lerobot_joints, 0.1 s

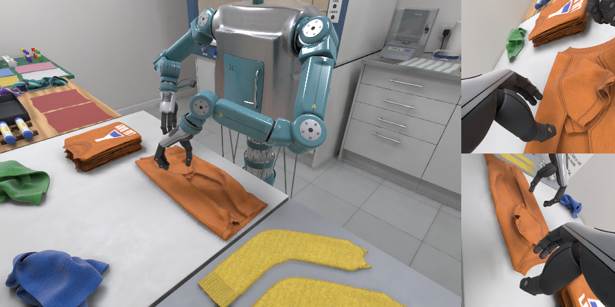R joints 32 52 -51 136 36 -69 28, 364 -140 899, 0 0 -100, 77 64 0, 50, tips 15 14 124, 21 79 125, 4 79 125. L joints 45 26 -50 106 39 -76 15, 480 64 897, -4 2 -100, -76 65 4, 50, tips 15 -14 124, 21 -79 125, 4 -79 126. Torso joints 330. Base. Camera 826 668 1364, -58 -61 -54, -72 69 0
{"right_j1.pos": 32.5, "right_j2.pos": 51.9, "right_j3.pos": -51.4, "right_j4.pos": 136.0, "right_j5.pos": 36.3, "right_j6.pos": -68.8, "right_j7.pos": 28.4, "right_grip.pos": 52, "right_thumb_x.pos": 14.9, "right_thumb_y.pos": 14.4, "right_thumb_z.pos": 124.5, "right_index_x.pos": 21.2, "right_index_y.pos": 79.1, "right_index_z.pos": 125.2, "right_middle_x.pos": 4.1, "right_middle_y.pos": 79.1, "right_middle_z.pos": 125.4, "left_j1.pos": 45.4, "left_j2.pos": 25.9, "left_j3.pos": -50.3, "left_j4.pos": 105.9, "left_j5.pos": 39.4, "left_j6.pos": -75.5, "left_j7.pos": 15.3, "left_grip.pos": 52, "left_thumb_x.pos": 14.7, "left_thumb_y.pos": -14.3, "left_thumb_z.pos": 124.3, "left_index_x.pos": 21.1, "left_index_y.pos": -79.4, "left_index_z.pos": 125.1, "left_middle_x.pos": 4.0, "left_middle_y.pos": -79.2, "left_middle_z.pos": 125.5, "t1.pos": 329.6, "forward.pos": 0.0, "left.pos": 0.0, "turn_left.pos": 0.0}

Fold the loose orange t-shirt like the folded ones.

{"right_j1.pos": 34.9, "right_j2.pos": 52.2, "right_j3.pos": -52.6, "right_j4.pos": 133.6, "right_j5.pos": 42.3, "right_j6.pos": -65.5, "right_j7.pos": 20.4, "right_grip.pos": 52, "right_thumb_x.pos": 15.0, "right_thumb_y.pos": 14.1, "right_thumb_z.pos": 124.5, "right_index_x.pos": 21.2, "right_index_y.pos": 79.7, "right_index_z.pos": 125.2, "right_middle_x.pos": 4.2, "right_middle_y.pos": 79.2, "right_middle_z.pos": 125.4, "left_j1.pos": 47.5, "left_j2.pos": 23.5, "left_j3.pos": -51.6, "left_j4.pos": 101.6, "left_j5.pos": 43.3, "left_j6.pos": -72.2, "left_j7.pos": 8.0, "left_grip.pos": 52, "left_thumb_x.pos": 14.9, "left_thumb_y.pos": -14.1, "left_thumb_z.pos": 124.3, "left_index_x.pos": 21.0, "left_index_y.pos": -79.6, "left_index_z.pos": 125.1, "left_middle_x.pos": 4.0, "left_middle_y.pos": -79.3, "left_middle_z.pos": 125.5, "t1.pos": 329.6, "forward.pos": 0.0, "left.pos": 0.1, "turn_left.pos": 0.0}
